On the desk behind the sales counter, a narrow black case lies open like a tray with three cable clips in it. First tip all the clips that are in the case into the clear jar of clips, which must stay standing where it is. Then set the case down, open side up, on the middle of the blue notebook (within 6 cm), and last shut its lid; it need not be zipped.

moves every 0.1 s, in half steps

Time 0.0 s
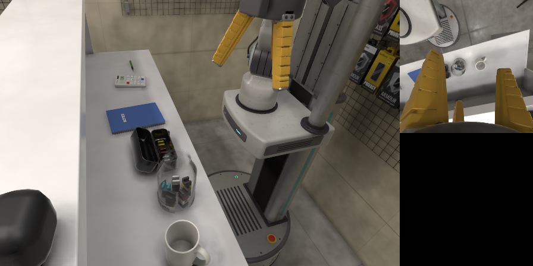C540 R528547352500600500532500405101e549503413

R499500503
R491502510498506501500
R478504523496516501500
R463508543494528502500
R448514562492542503500
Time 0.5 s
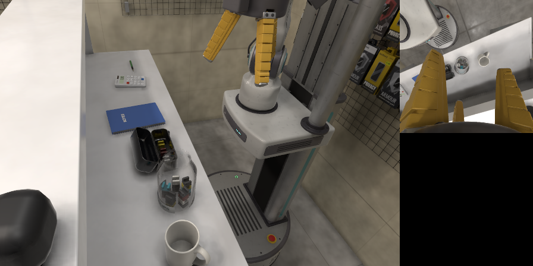C540 R522549359499600497517497401101e549501419

R439518573491554503500
R433518578489560504500
R427520580489562504500
R426520582489564504500
R426520584489564504500
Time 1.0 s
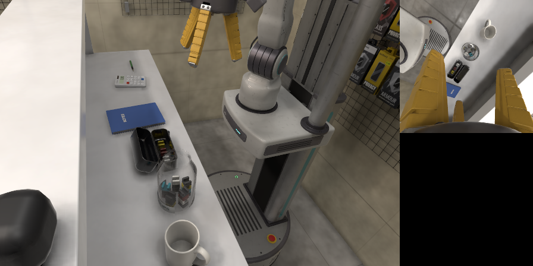C540 R505554380491599489460487409101e552497436

R425518585489564504500
R423520586489566504500
R423520588489566504500
R426518584489562506500
R431516578489556506500
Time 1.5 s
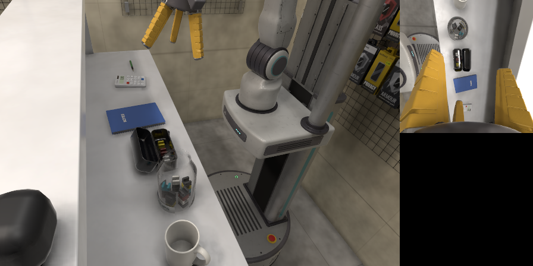C540 R486560401480597488416476450101e555496443

R443514565491544505500
R458510547493532505500
R475506530497518503500
hold
hold
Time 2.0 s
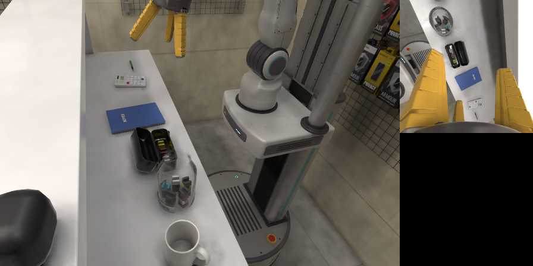C540 R480562409475596489409472470101e555496444

R495498504
hold
hold
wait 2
R496502501
hold
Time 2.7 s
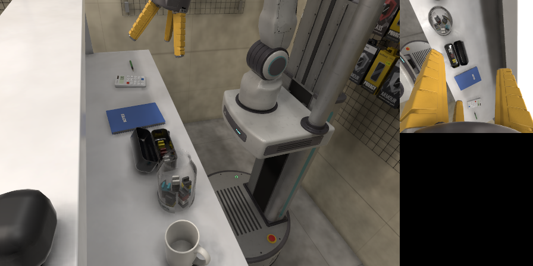C540 R479562409474596489409472469101e554496444

hold
R499500503
R499502503
R498508501e500508500
R498516501e500518500
R498524501e500526500
R498530501e500532500
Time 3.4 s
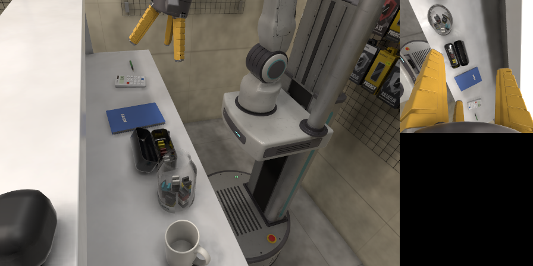C540 R479565410475596489409472469101e554500444

R498538501e500538500
R498544501e500540500
R499550503e498540501
R499548503e500540500
R498542501e500540500
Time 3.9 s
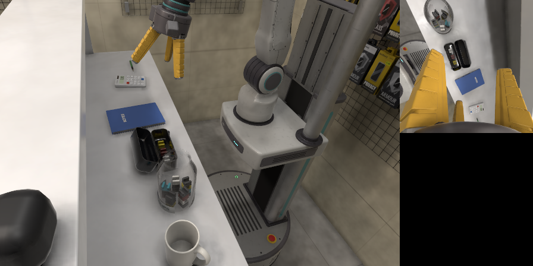C540 R479578410474596489409472469101e554510443

R498538501e500540500
R498540501e500540500
R499542503e500540500
R499540503e500540500
R498538501e500540500
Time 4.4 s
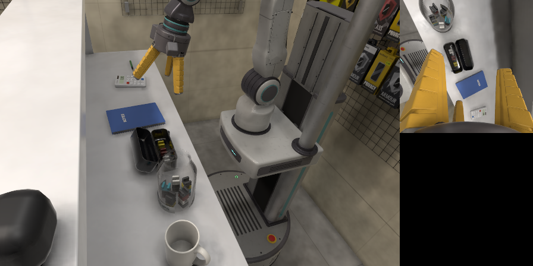C540 R479589410475596489409472469101e554522443

R498538501e500540500
R498542501e500540500
R498540501e500540500
R498538501e500540500
R499538503e500540500
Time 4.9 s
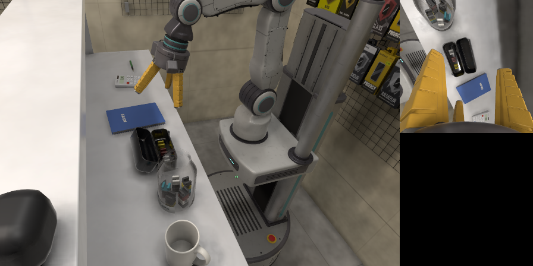C540 R479600410474596489409472469101e554533443

R501542502e500540500
R500540500e500540500
R498538501e500540500
R498540501e500540500
R498540501e500540500
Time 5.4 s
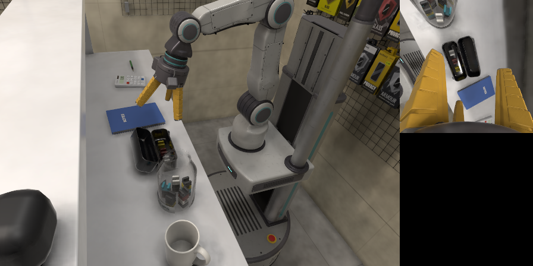C540 R479611410474596489409472469101e554544443

R498540501e500540500
R499540503e500540500
R499542503e500540500
R498540501e500540500
R498540501e500540500
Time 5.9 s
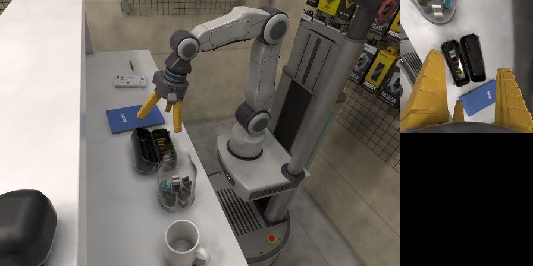C540 R479622410474596489409472469101e554555443

R498538501e500540500
R498540501e500540500
R500540500e500540500
R500540500e500540500
R499536503e500540500
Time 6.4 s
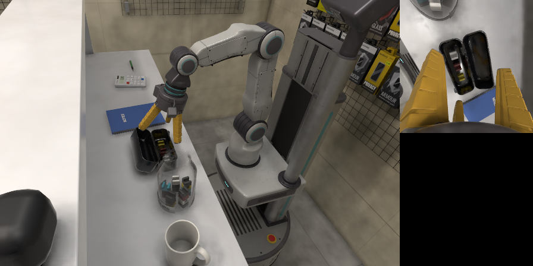C540 R479633410475596489409472469101e554566443

R499532503e500540500
R498526501e500538500
R498518501e500526500
R498510501e500512500
hold
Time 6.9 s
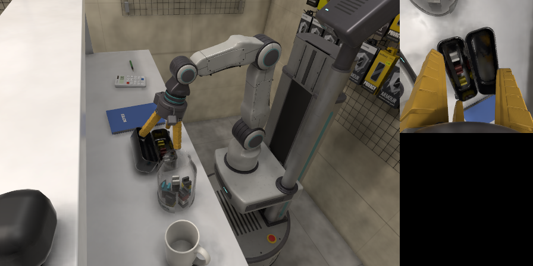C540 R479639410474596489409472469101e554574444

hold
R517504494
R530510489497502499500
R523526492
R507544495
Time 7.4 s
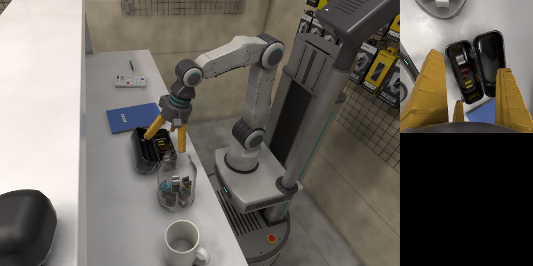C540 R483642408475596488409472470101e557574445

R499548498
R498544501
R498540501
R500534500
R500520500
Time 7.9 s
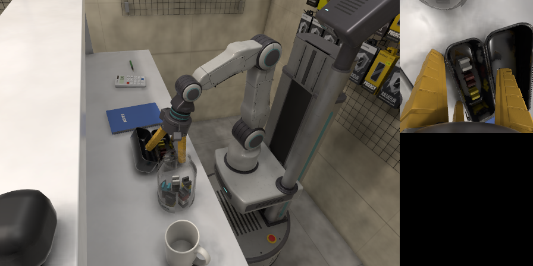C540 R483654408475596488409472470101e555574443

hold
hold
R498500501500500500460
R498500501500500500460
R498500501500500500460
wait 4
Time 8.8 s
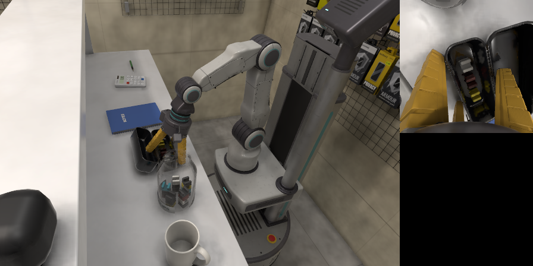C540 R483654408475596488409472470100e554574443

R498500501500500500460
R501502502500500500460
R499502503500500500490
R499502503500500500490
R498502501500500500490
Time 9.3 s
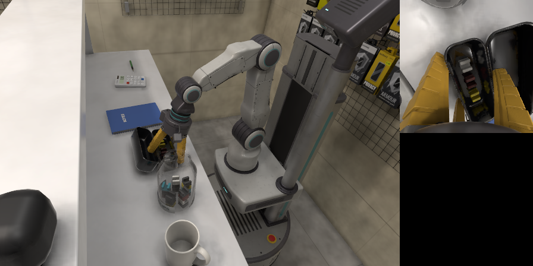C540 R483654408475596488409472470091e555574443

hold
hold
hold
hold
R498482501
R498460501
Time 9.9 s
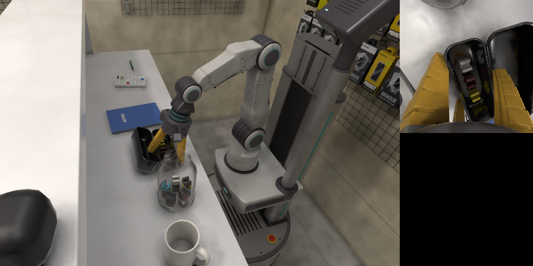C540 R483654408475596488408473470091e555574443

R499442503498502501500
R498432501497504503500
R497418499495506504500
R497406499493510505500
R497402497492512507500
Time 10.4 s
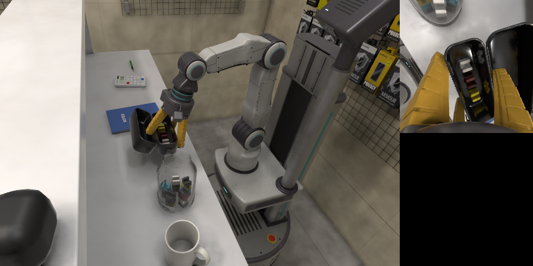C540 R483632407472595486408469476091e560574446

R495402493490514508500
R495402487486516509500
R492406477482520509500
R492412467476524511500
R490424461474524510500
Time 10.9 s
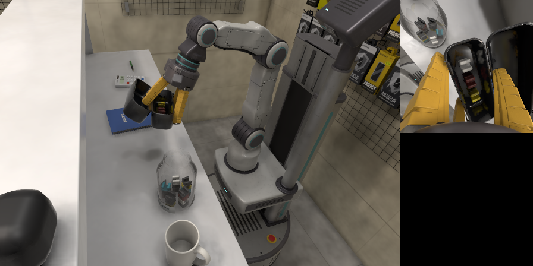C540 R482606402460589478409459498091e560574446

R493442469477520508500
R494464477483514506500
R498482488491506503500
hold
hold
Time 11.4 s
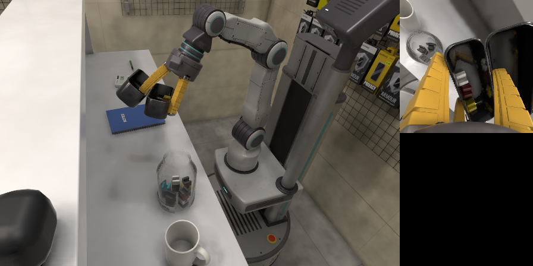C540 R481597397454584471411456514091e560574446

hold
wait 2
R497500503
hold
hold
R499488485493500505500
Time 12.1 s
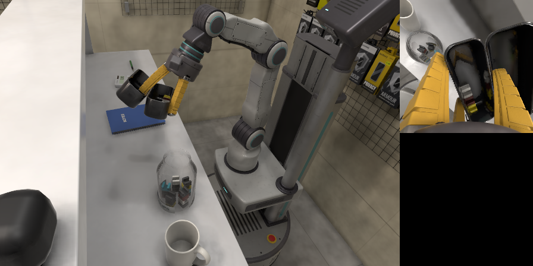C540 R481597396453584471412456514091e560574446

R500474466484502510500
R505460443475502513500
R509452424466500517500
R510454416459500517500
R512460415454502515500
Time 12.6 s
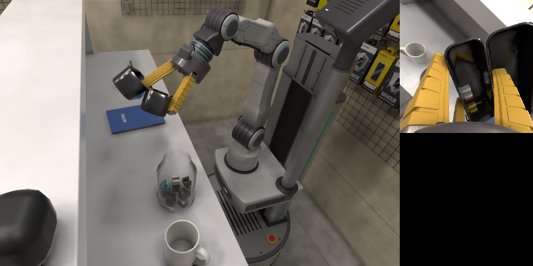C540 R483586378442565450418450529091e562574448

R511474419455502510500
R511488424454500508500
R510498428455500504500
R511502432454500502500
R510504433453498500500
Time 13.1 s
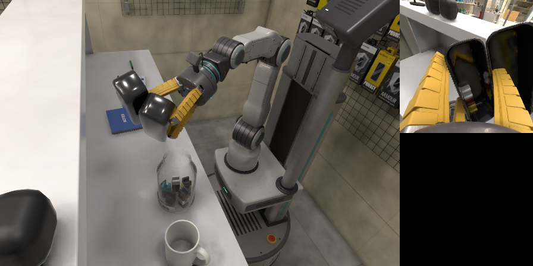C540 R485583358439535429421464550091e564574451

R509506437455498499500
R510508445458496501500
R511510460460496502500
R510512481467496508500
R511512500472498512500
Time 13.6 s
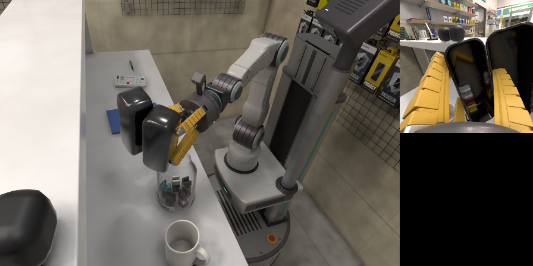C540 R488586347441505420420480557091e563574449

R510510511476498515500
R510506516478500515500
R510502516480500514500
R510498516481500513500
R508498516483500512500
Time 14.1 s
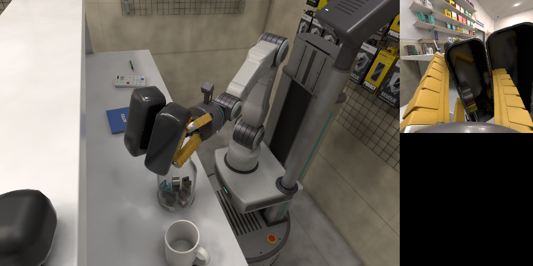C540 R491588351442481421423482561091e563574450

R507496514485500512500
R507496512487500511500
R507498512486500509500
R507500512486500509500
R507498512486500509500
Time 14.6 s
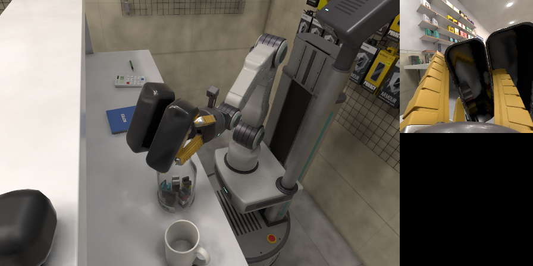C540 R494587355445466424424482563091e561574447

R507498514486500509500
R507500514486500509500
R507500512486500509500
R507500514486500509500
R508502516486500509500
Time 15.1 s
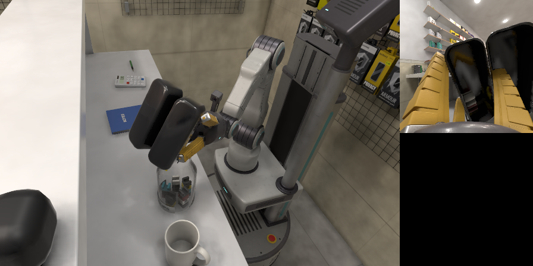C540 R497587358449451429426484565091e558574443

R508502516487500511500
R508502516487500511500
R509500518486500509500
R509498518486500509500
R507498514488500509500
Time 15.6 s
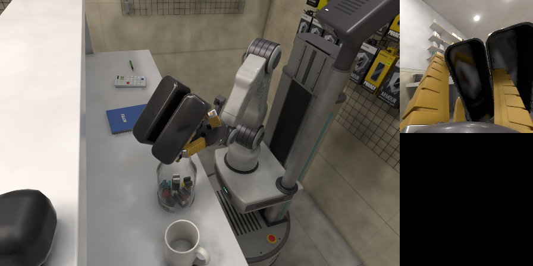C540 R499587363453439436428485567091e554575437

R503500509491500505500
hold
hold
hold
hold
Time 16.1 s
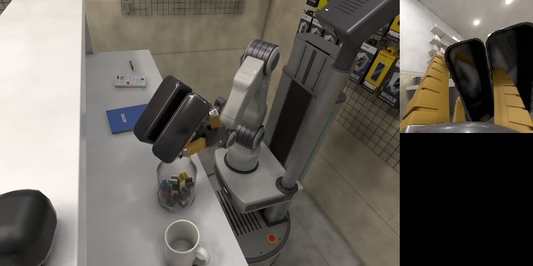C540 R500588363454436438428486568091e552575435

hold
R500498500
hold
R498498501
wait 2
R494488494511500494500
R486476486520502486500
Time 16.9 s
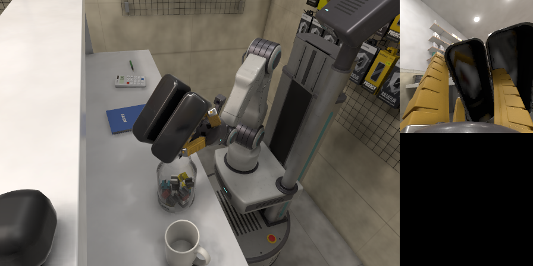C540 R499586362452441435427485567091e554575438

R482470485529502481500
R476468485535504479500
R471474498541510485500
R467484514548518491500
R459496532556524501500
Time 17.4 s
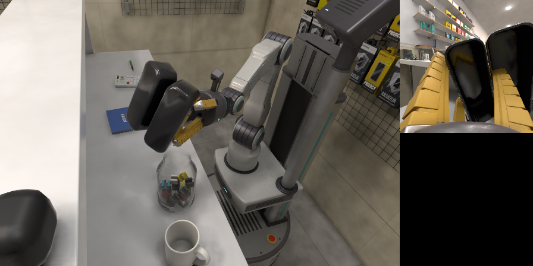C540 R492579361439475425432469566091e567575455

R454506549563526509500
R450512556568526511500
R449512559568522511500
R449514559569518509500
R447516560571514508500
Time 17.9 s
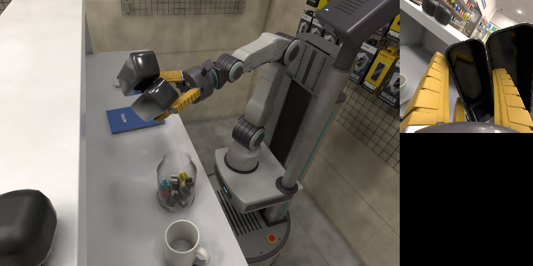C540 R479582376425514435449425543091e575576459

R450520561572508506500
R453524564572504506500
R458528566573498503500
R460532570575492502500
R462536571575486500500
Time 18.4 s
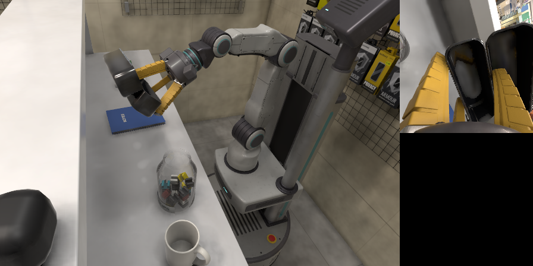C540 R469589391424547454452413489091e571575452

R467542574574480499500
R472548576571474497500
R476552579571468495500
R478556578567464492500
R478558580564460489500
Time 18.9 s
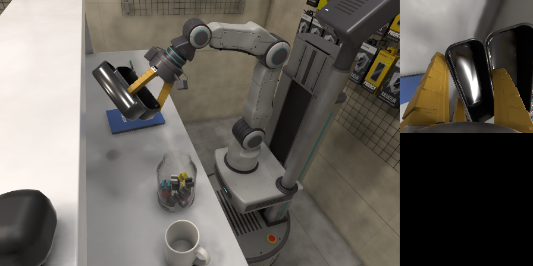C540 R463603413438575479465449421090e562574447

R479558582561456486500
R479556582557452481500
R479556582553448476500
R480558584548444474500
R481558582541440472500
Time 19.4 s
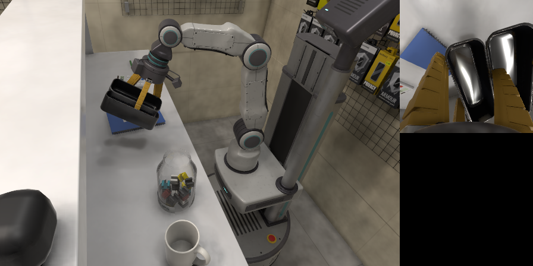C540 R458619434462592496507498400090e548575444

R484554578534438471500
R484550574528436471500
R487546569520434473500
R490544561516434473500
R492540554509432473500
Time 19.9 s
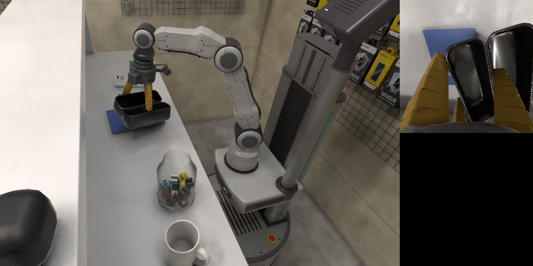C540 R455632452489599501566507425090e529580447

R494536549506432475500
R496534546500432477500
R496532542496436478500
R497530537492442479500
R497528527493458481500
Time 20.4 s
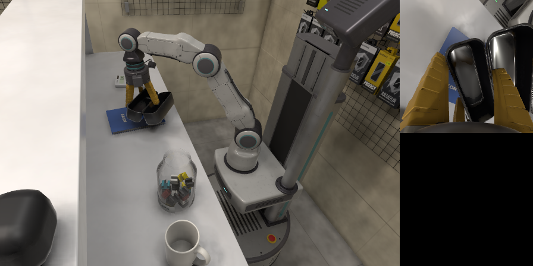C540 R454641464511599498596489475090e513589454

R497528514495474485500
R496530506495488487500
R497530503497496486500
R498528501497500486500
R500524500498500488500
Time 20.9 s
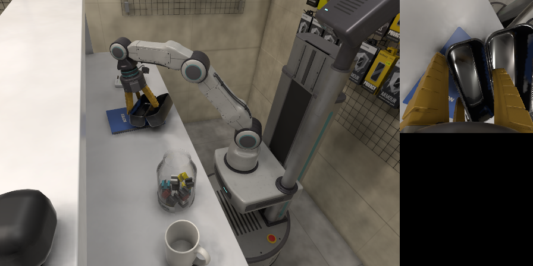C540 R453649465524597496595475483090e504596456

R500516500499500492500
hold
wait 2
R499504503500500500512
hold
hold
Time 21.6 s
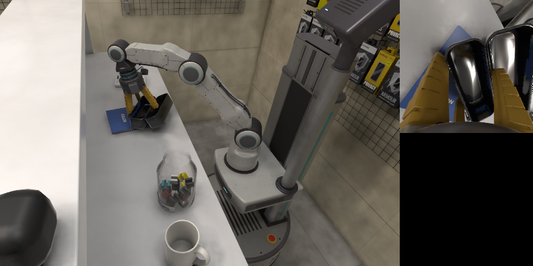C540 R453650465527596495595473484090e501598456

hold
hold
hold
R501496502
R500480500500500506500
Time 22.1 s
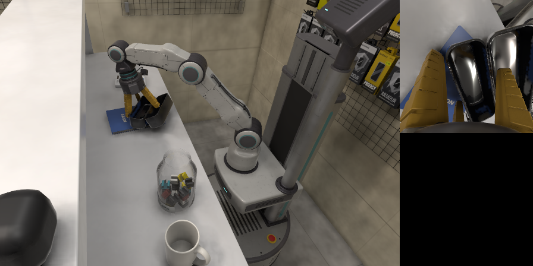C540 R453650465527596495595473484101e501598456

R500460500502500512500
R501442497502500518500
R504434492504498524500
R513432483507496536500
R525434474506494547485
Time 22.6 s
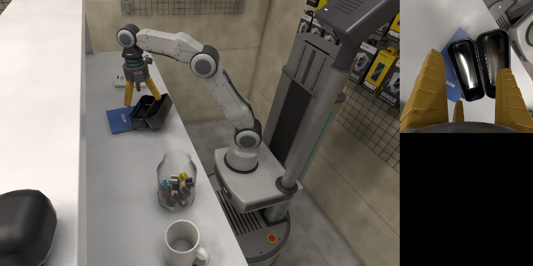C540 R454636463506600499599494485101e514588453

R536448476507494549500
R543468482506496547500
R548482485506498547500
R557488486506500551500
R554494491506500545500
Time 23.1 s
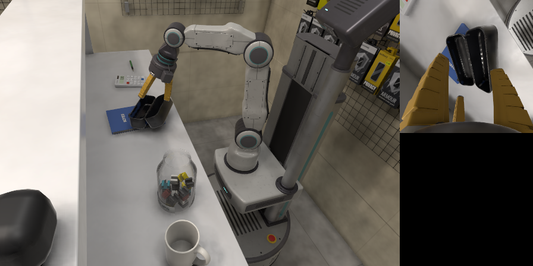C540 R464627458465593505593536489086e556574447

R542496493503500533500
R524500496503500520500
hold
hold
hold
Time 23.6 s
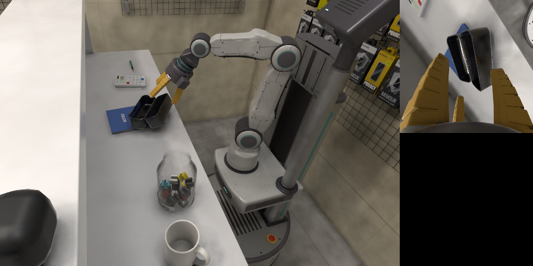C540 R473626457445583507582556490086e572575445

R498500501500500500500
hold
hold
R504510499501500508500
R512520498502500518500
R521532499503500526500
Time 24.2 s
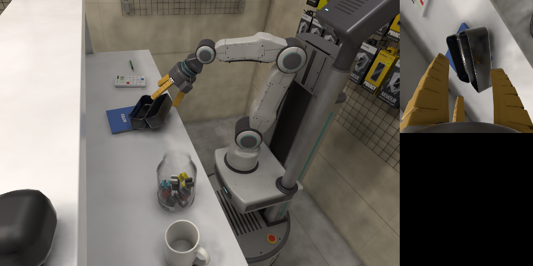C540 R475629457437577508577564491086e577576444

R523540498504500535500
R515538499504500535500
R500534500504500528500
R482528504501500521500
R472522506501502515500
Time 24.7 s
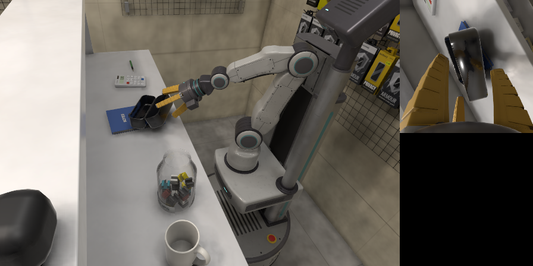C540 R475638457419558510557582493086e586578443

R470518507502500510500
R472514506501500508464
R482508502
R494502500501500502500
hold
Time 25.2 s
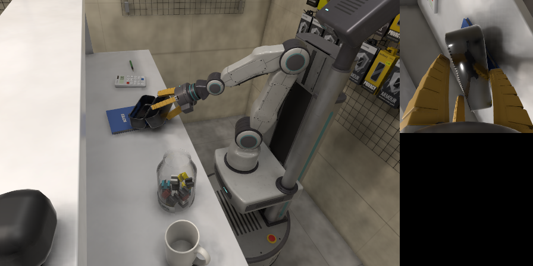C540 R471641457416553511553585494080e579576444

hold
hold
hold
hold
hold
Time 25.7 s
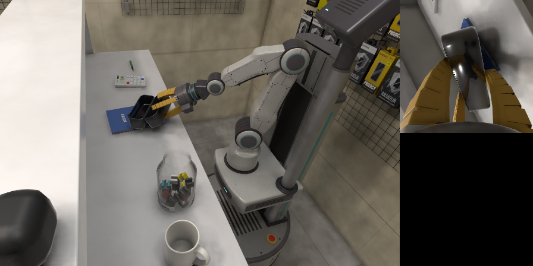C540 R471641457416553511553585493069e579576444

hold
R496498501498500488500
R496494501497500474500
R494490502495500463500
R492488503495500457500
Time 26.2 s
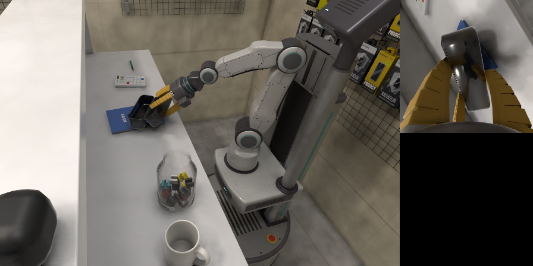C540 R470639458429570509570571491068e577576444

R491486503494500455500
R490488502494500453500
R490488502494500453500
R488490502494500455500
R488490502494500455500
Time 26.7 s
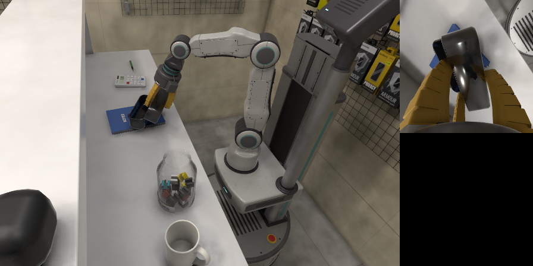C540 R468635458466594504593534488068e556574447

R487492505494500453500
R485494505494500453500
R485494505494500453500
R483496506494500453500
R482498504494500455500
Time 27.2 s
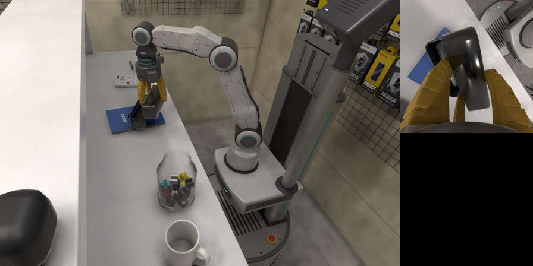C540 R464633459510599499599490488068e526581451

R485500501495500463500
R489502500496500472510
R495502498498500484507
hold
hold
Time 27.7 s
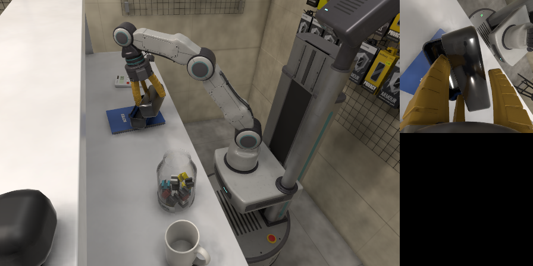C540 R462633459528596496595472488082e508592453

R499498496501502504500
R497496499502502512500
R496492499503500525500
R496484499505500538500
R496480501506500551500
